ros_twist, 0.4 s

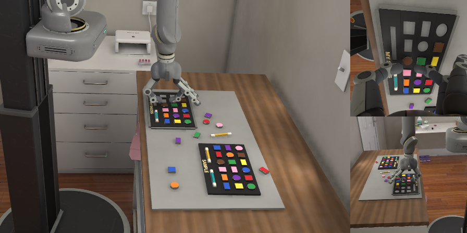R 397 126 37, 6 1 -100, 98 20 6, 26, tips 0 -26 158, 30 119 162, 0 23 160, -30 120 161. Base. Camera 517 -1406 899, -4 86 -52, 99 10 8

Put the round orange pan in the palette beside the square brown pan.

twist: {linear: {x: 0.035, y: -0.193, z: 0.022}, angular: {x: 0.01, y: -0.02, z: 0.00}}
gripper: {position: 0.029}
thumb: {thumb_x: 0.000, thumb_y: 0.000, thumb_z: 0.000}
index: {index_x: 0.000, index_y: 0.005, index_z: -0.004}
middle: {middle_x: 0.000, middle_y: 0.000, middle_z: 0.000}
ring: {ring_x: 0.000, ring_y: 0.005, ring_z: -0.005}
cmd_vel: {linear: {x: 0.000, y: 0.000}, angular: {z: 0.000}}
